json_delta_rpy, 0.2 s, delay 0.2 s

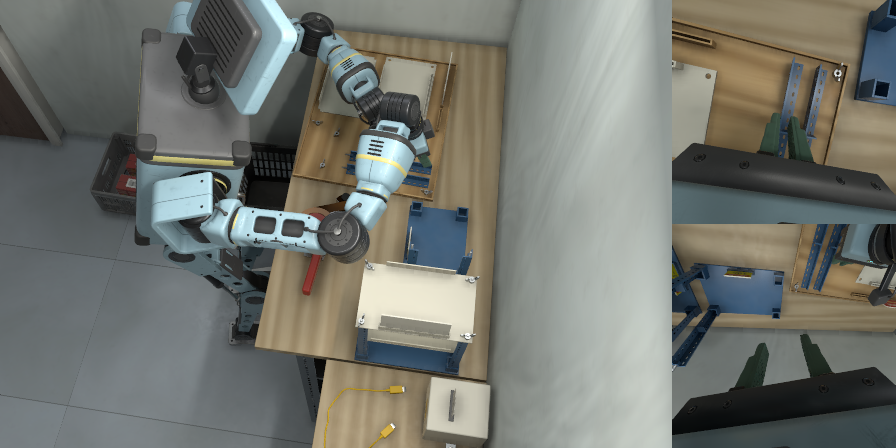R 556 -100 316, 34 3 -94, -9 100 0, 46. L 526 72 72, 34 -11 -93, -30 -95 0, 13. Base. Camera 298 -1035 1778, 2 46 -89, 100 -8 -2

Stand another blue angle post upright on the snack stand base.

{"left": {"position": {"x": -0.2, "y": -0.1, "z": -14.3}}}
